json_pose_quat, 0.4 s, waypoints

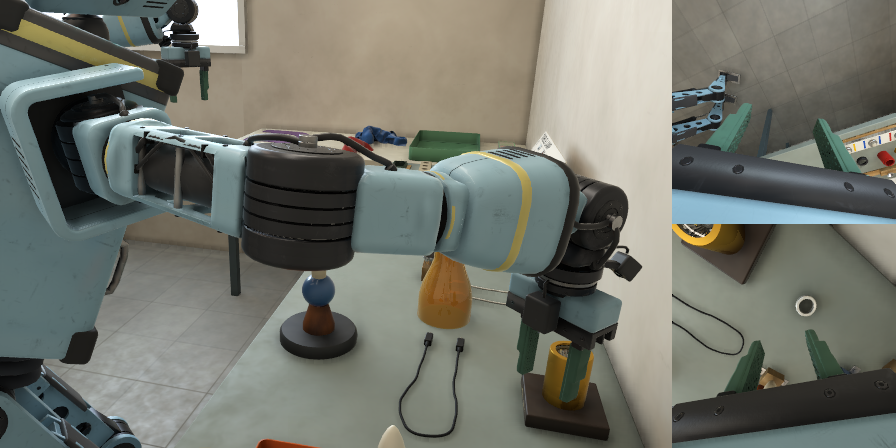R 421 -649 148, 0 2 -100, -5 -100 -2, 50. L 426 431 362, 1 0 -100, 100 8 1, 74. Base. Camera -113 -948 529, 56 76 -33, 81 -59 2
{"right": {"position": [0.421, -0.649, 0.148], "rotation": [0.009, -1.000, 0.025, -0.002], "gripper": 0.050}, "left": {"position": [0.426, 0.431, 0.362], "rotation": [0.005, 0.680, 0.733, 0.002], "gripper": 0.074}, "base": [0.000, 0.000, 0.000]}

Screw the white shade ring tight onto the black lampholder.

{"right": {"position": [0.427, -0.685, 0.089], "rotation": [0.004, -1.000, 0.017, -0.004]}, "left": {"position": [0.426, 0.431, 0.361], "rotation": [0.004, 0.680, 0.733, 0.002]}}
